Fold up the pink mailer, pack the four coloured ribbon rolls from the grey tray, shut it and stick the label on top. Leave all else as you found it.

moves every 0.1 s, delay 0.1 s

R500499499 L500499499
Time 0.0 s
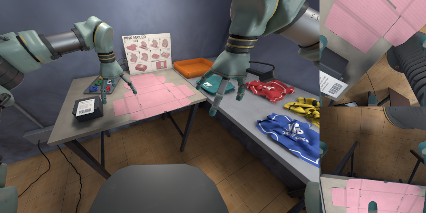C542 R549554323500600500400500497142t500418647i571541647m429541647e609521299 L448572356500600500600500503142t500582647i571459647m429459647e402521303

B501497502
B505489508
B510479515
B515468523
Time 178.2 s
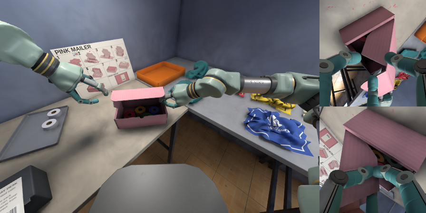C542 R505579349435564542473531409003t500494645i505504645m486506649e611538304 L440558335541585534467479592043t500530647i525485647m475485647e368518262

L524479506490501511500t500508500i507496500m493496500
L532488507491503512500t500503500i503498500m497498500
L540496507492505512500t500508500i507496500m493496500
L545500507492506512500t500503500i503498500m497498500
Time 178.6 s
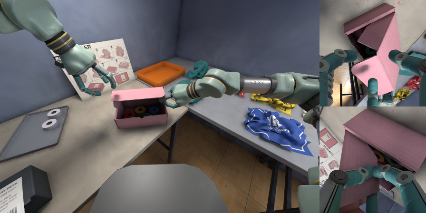C542 R505579349435564542473531409003t500494645i505504645m486506649e610538304 L450551338527594520472488595058t500538647i532481647m468482647e386500275

L547502507493506512500t500508500i507496500m493496500
L547502507493506512500t500503500i503498500m497498500
L547503507492507512500t500508500i507496500m493496500
L547502507492507511500t500503500i503498500m497498500
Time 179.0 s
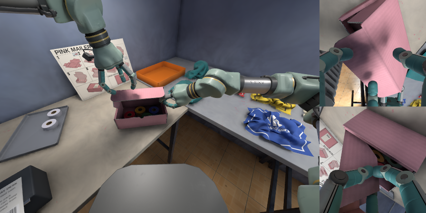C542 R505579349435564542473531409003t500494645i505504645m486506649e610538303 L467552341513599508481494598072t500545647i538478647m462478647e408493288

L546503508491507511500t500507500i507496500m493496500
L543502507492506510500
L529502504495504507500
L513500501498502503500
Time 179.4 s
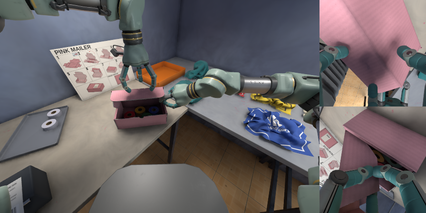C542 R505579348435564542473531409003t500494645i505504645m486506649e610538303 L482554343500600497490503599086t500551647i544474647m456475647e430492296

hold
hold
hold
hold
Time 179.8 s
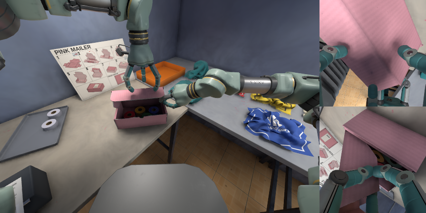C542 R505579349435564542473531409003t500494645i505504645m486506649e610538303 L483554343500600497490503599087t500551647i545474647m455474647e432492297

hold
hold
L498499499e503500500
hold
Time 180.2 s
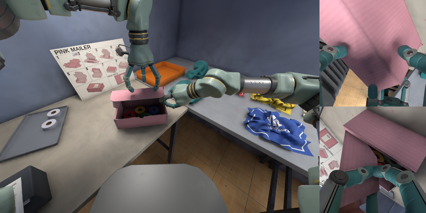C542 R505579349435564542473531409003t500494645i505503645m486506649e610538303 L483554343500600497490503599087t500551647i545474647m455474647e431492297

hold
L499499499
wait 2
R500498499501498500500t500505497i492495495m516493491 L498504497500498500500
R500497500501496499500t500500499i498498498m511496494 L496510495500497500500
